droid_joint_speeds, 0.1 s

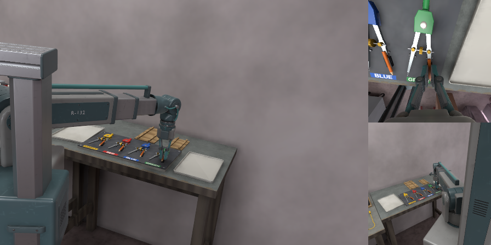R joints 51 86 76 76 0 -86 -36, 436 -473 42, 0 0 -100, -25 -97 0, 5. Torso joints 606. Base. Camera -797 -334 607, 94 -16 -31, -12 -98 13

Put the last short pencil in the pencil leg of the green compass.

[0.00, -0.01, -0.001, -0.001, 0.00, 0.02, 0.01, 0.97, 0.000, 0.000, 0.000, 0.00]
